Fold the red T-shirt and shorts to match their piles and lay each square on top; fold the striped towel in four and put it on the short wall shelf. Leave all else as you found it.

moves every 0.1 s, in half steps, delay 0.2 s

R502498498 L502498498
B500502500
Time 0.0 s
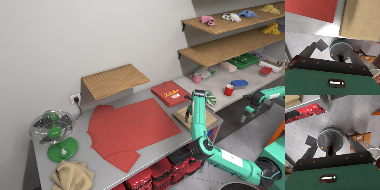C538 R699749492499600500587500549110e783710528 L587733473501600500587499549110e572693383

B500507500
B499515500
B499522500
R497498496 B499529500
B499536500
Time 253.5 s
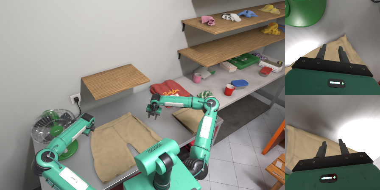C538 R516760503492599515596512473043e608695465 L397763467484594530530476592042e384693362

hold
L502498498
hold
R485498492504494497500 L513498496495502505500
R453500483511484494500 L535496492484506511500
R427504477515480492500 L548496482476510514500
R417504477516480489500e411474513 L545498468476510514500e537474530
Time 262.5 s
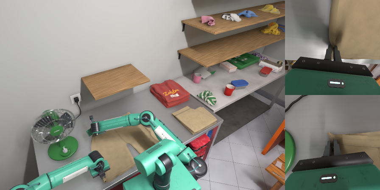C538 R398780485465578552578493563009e506712453 L435783392506600504586492551007e370703325

L504504499
R504506501
hold
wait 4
R509488505 L509478505
R513470508 L516452510498500502500
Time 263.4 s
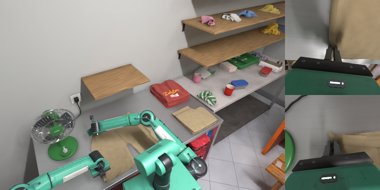C538 R398780485465578552578493563009e507712453 L435783392506600504586492551007e370703326

R518460509 L522436513498498502495e519458515
R520458509498502502500 L527434514498498502500e521454519
R520460509497502505500 L527438514497498505500e524454524
R518464511495504505500 L527442516497498507500e527456530
R520466513495504505500 L530442520495498507500e528456534
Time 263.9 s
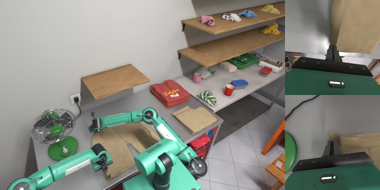C538 R402771487465579551578495562009e512707455 L440768396504600503585495552002e375693330

R520470511497504507500 L530442521497500507500e532458533
R520472511497504507500 L532444521497500505500e531460531
R518472511 L533444519497498505500
R518474511498502502500 L536446521
R518478509497504505500 L536448524499498504500
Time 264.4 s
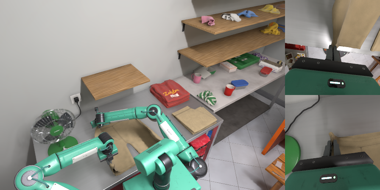C538 R406764491463579549580501559009e518702458 L448752401499600499585501553002e384681338

R518478509 L536448524497498505500e538464534
R520478509499502504500 L539448526e540464532
R520478509499502504500 L541450526498500502500e540470534
R520478509497502505500 L543454525499498504500e542472536
R520480509497502505500 L543456527497498505500e547472539
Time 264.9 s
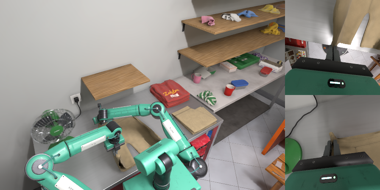C538 R411758493461578548582505557009e524699460 L457739408496600497584505554002e394671346

R518482509497502505500 L545456529497498505500
R518482511497502505500 L547458529497498505500
R518482509 L543464525499498504500
R513488504498502502500 L529478516
L511492504500500502500
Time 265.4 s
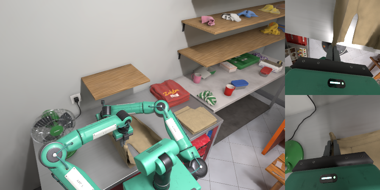C538 R415754496459578547582510556009e529698462 L468728415492600494583510555002e404665354

hold
hold
R502498500 L502498498
hold
hold
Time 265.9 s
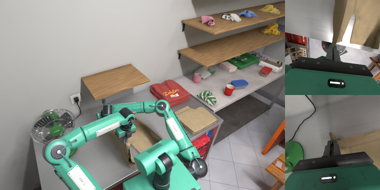C538 R415753496459578546583511555009e530697463 L470727417491599494582510556002e408664357

L501498496
hold
hold
hold
hold
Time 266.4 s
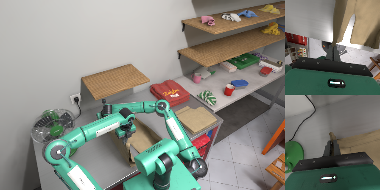C538 R416753497459578546583511555009e530697463 L470727416491599494582510556002e408664357

hold
R504486499499500504500 L502470502497500505500e516488501
R504474501497500507500 L503446506495500507500e525482502
R506478501 L505458503e517490503
L502484500
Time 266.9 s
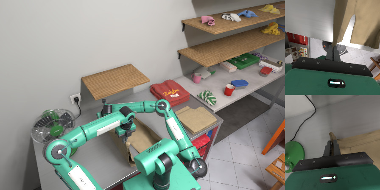C538 R416751497457578546582513555009e532696463 L470721417489599493582513555002e410662356

hold
hold
hold
hold
B500498500
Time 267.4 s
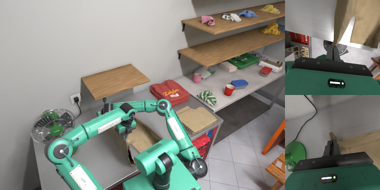C538 R416750497457578545582514555009e532696463 L470719417489599492582514555002e411661356

B501489500
L504498499 B502475500
B503461500
B504450500
B505444500
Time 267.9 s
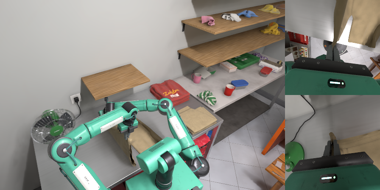C538 R421750500457578546582513555009e536696466 L475719421489599493582513555002e415661359

B505443501
B504448501
B503458500
B502472499
R497496494500500500500 B501487500
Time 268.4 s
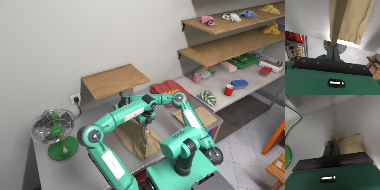C538 R448750518457578545582514555009e563696484 L502719438488599492582514555002e442661377

hold
hold
hold
hold
R504498499
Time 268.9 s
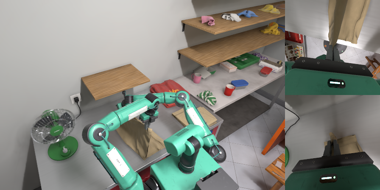C538 R449750519457578545582514555009e566696486 L503719439489599492582513556002e445661378

R502498498
hold
R506502501500500502500 L511508504
R513510508499500504500 L531528515497500505500
R520516513495500505500 L545542525495500507500
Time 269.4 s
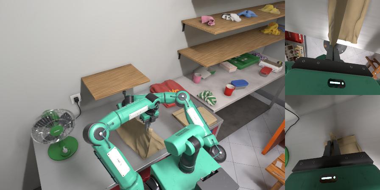C538 R450750519456578545582514555009e566696486 L504720440489599492582514555002e446661379

R525520514495500507500 L549548528495500507500e548502557
R522518513495500507500 L547548525497500507500e547504555
R520518509497500507500 L544548523497500507500e547508555
R518518509497500507500 L542548523497500507500e546512555
R518520509495500507500 L542550522497500505500e545514553
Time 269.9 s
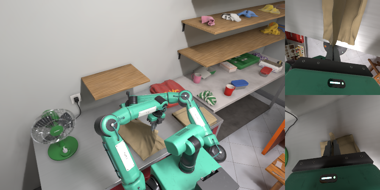C538 R455755523452577542581521555009e573699491 L516733447482598488581522555002e458662394

R518520511495500507500 L540550522497500505500e545516549
R516520510495500505500 L538550520497502507500
R515520508495500505500 L537552518497502507500
R515520508495500507500 L535552519497500505500
R515520508495500507500 L533550517497500505500
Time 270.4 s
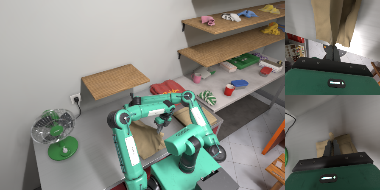C538 R459761526448576539580527553009e578702494 L525745453477596485580528553002e468665405

R513520506495498505500 L533548517497500505500e545524539
R511518506495498505500 L531546515499500504500
R511516506495500505500 L531544513499500504500
R509514507495500505500 L526542512497500505500
R509516505495500507500 L525542514497500507500
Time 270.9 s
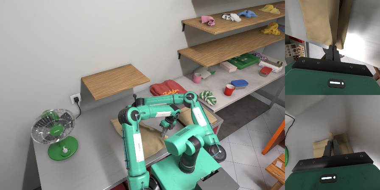C538 R463767528443575534578535552009e585708498 L535760459473594481578533553002e482673418

R509518505495500507500 L524540512
R511516504495500505500 L524536510499500504500e536526524
R509512503495498505500 L519532507497500505500e527530526
R506512501495498505500 L517528505e509540531
R507512503496500503500 L513524506498500502500e503540528
